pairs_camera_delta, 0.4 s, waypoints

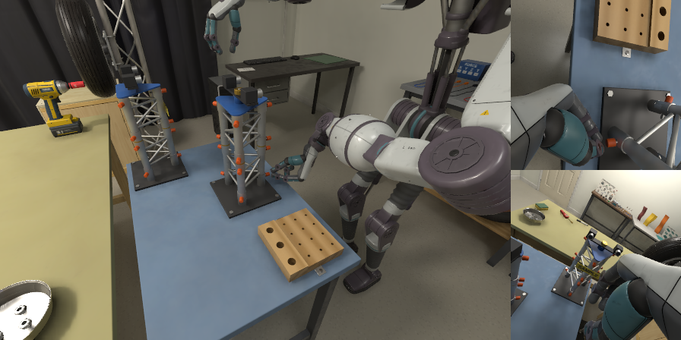R -106 -435 838, 1 80 60, -93 22 -29, 28, tips 21 34 153, 34 83 154, 9 82 155. L 77 8 885, -90 15 40, -23 -96 -16, 0, tips 21 -51 153, 25 -68 155, 8 -55 85. Base. Camera 1283, -1 -80 -60

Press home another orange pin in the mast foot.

R: position x=+0 y=+0 z=+0 grip=-1 thumb thumb_x=+0 thumb_y=-1 thumb_z=+0 index index_x=+0 index_y=+0 index_z=+0 middle middle_x=+0 middle_y=+0 middle_z=+0 | L: position x=-6 y=+1 z=-1 rotation rx=-0.2 ry=+0.1 rz=-0.2 grip=+1 thumb thumb_x=+0 thumb_y=-2 thumb_z=-1 index index_x=+1 index_y=+4 index_z=-1 middle middle_x=+0 middle_y=+0 middle_z=-1 | base forward=+0 left=+0 turn_left=+0.0
